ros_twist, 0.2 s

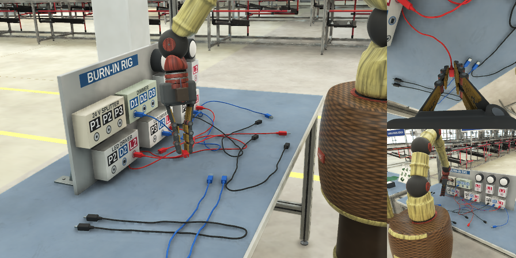R 608 66 104, -5 20 -98, -95 -30 -1, 14. Camera 572 1162 558, 1 -94 -35, -100 1 -4

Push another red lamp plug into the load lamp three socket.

twist: {linear: {x: -0.037, y: -0.175, z: 0.046}, angular: {x: -0.02, y: -0.01, z: -1.29}}
gripper: {position: 0.000}
